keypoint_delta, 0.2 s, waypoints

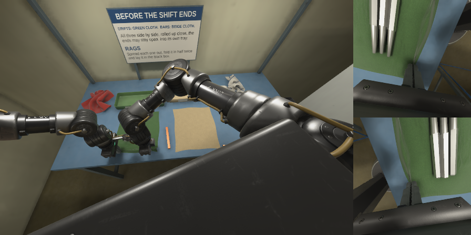R -154 655 208, 0 100 0, -10 0 100, 2. L -324 655 197, 0 100 0, 10 0 -100, 2. Base. Head -23 57. Camera 668, 0 84 54, 100 0 0

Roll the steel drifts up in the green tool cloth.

R500496504501500496499500504 L500496502501500496499500504 B500500500 E501500
